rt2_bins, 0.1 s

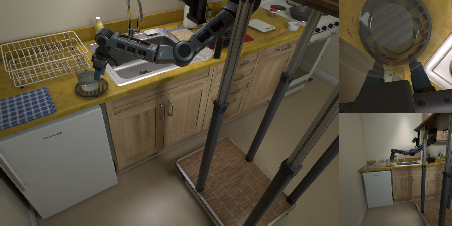R 537 697 1014, 20 21 -96, 71 -70 0, 45. Camera -497 946 1723, 60 -40 -69, -53 -85 4

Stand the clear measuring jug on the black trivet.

0 128 128 128 128 128 128 78
